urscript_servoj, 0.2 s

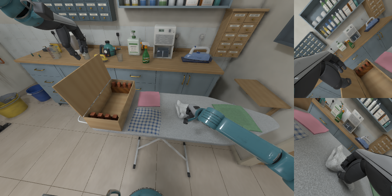R joints 43 44 -54 112 15 -71 60, 531 -209 899, 17 0 -98, 98 -3 17, 3, tips 17 41 122, 20 56 124, 4 60 123. L joints 106 61 -60 113 72 -92 46, 500 296 1268, 21 0 -98, -98 0 -21, 30, tips 15 -24 124, 21 -69 126, 4 -69 126. Torso joints 334. Base. Head 6 43. Camera 141 8 1395, 73 7 -68, 10 -99 0
servoj([0.7459, 0.7626, -0.9485, 1.9543, 0.2584, -1.2377, 1.0514]) # right
rq_move(248) # right
set_thumb([0.017, 0.041, 0.122]) # right
set_index([0.020, 0.056, 0.124]) # right
set_middle([0.004, 0.060, 0.123]) # right
servoj([1.8518, 1.0709, -1.0452, 1.9658, 1.2561, -1.6047, 0.8092]) # left
rq_move(175) # left
set_thumb([0.015, -0.024, 0.124]) # left
set_index([0.021, -0.069, 0.126]) # left
set_middle([0.004, -0.069, 0.126]) # left
set_torso([0.334])
set_base([0.000, 0.000, 0.0000])
set_head([0.1007, 0.7516])

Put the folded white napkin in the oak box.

servoj([0.7406, 0.7605, -0.9485, 1.9492, 0.2421, -1.2251, 1.0566]) # right
rq_move(255) # right
set_thumb([0.017, 0.054, 0.116]) # right
set_index([0.020, 0.046, 0.120]) # right
set_middle([0.004, 0.055, 0.123]) # right
servoj([1.8519, 1.0701, -1.0454, 1.9650, 1.2558, -1.6049, 0.8092]) # left
rq_move(174) # left
set_middle([0.004, -0.070, 0.126]) # left
